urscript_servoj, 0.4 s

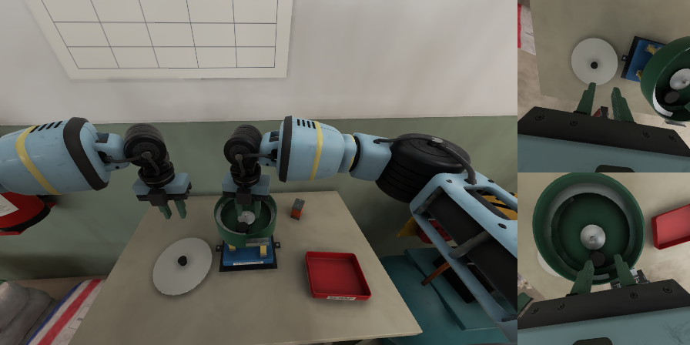R joints 105 11 -90 90 -87 91 -90, 438 11 247, 1 -1 -100, -19 -98 1, 38. L joints 113 45 -100 108 -82 87 -117, 436 210 252, 0 0 -100, 1 -100 0, 30. Torso joints 504. Base. Camera 117 -3 624, 80 -4 -60, -4 -100 0
servoj([1.8318, 0.1852, -1.5794, 1.5641, -1.5125, 1.5819, -1.5672]) # right
rq_move(167) # right
servoj([1.9699, 0.7859, -1.7382, 1.8901, -1.4372, 1.5103, -2.0448]) # left
rq_move(186) # left
set_torso([0.504])
set_base([0.000, 0.000, 0.0000])

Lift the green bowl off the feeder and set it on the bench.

servoj([1.8408, 0.3560, -1.5665, 1.5877, -1.5060, 1.6038, -1.8881]) # right
rq_move(185) # right
servoj([1.9562, 0.5301, -1.7257, 1.6942, -1.4158, 1.4959, -1.9866]) # left
set_torso([0.503])
set_base([0.000, 0.000, -0.0002])
